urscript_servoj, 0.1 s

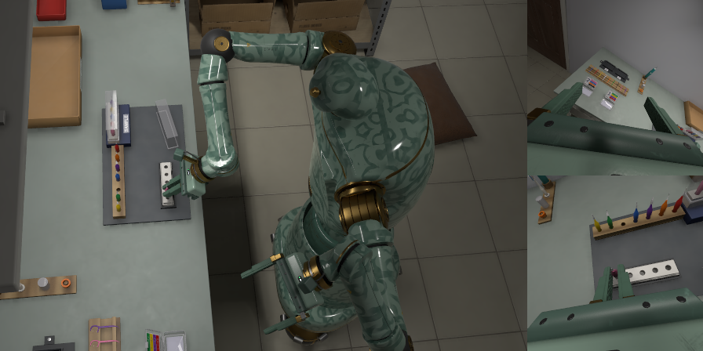R joints 114 4 -120 105 -158 85 91, 562 12 849, 70 1 -71, 1 -100 0, 11. L joints -12 79 89 131 -139 124 5, 382 472 1197, 83 17 -53, 31 -93 20, 110. Torso joints 221. Base. Camera 536 965 2573, -12 -49 -86, -99 10 8
servoj([1.9981, 0.0752, -2.0986, 1.8255, -2.7533, 1.4874, 1.5954]) # right
rq_move(230) # right
servoj([-0.2060, 1.3752, 1.5457, 2.2813, -2.4314, 2.1666, 0.0797]) # left
rq_move(0) # left
set_torso([0.221])
set_base([0.000, 0.000, 0.0000])

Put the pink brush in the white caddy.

servoj([1.9866, 0.0716, -2.1050, 1.8199, -2.7648, 1.4855, 1.6022]) # right
rq_move(236) # right
set_base([0.000, 0.000, 0.0001])
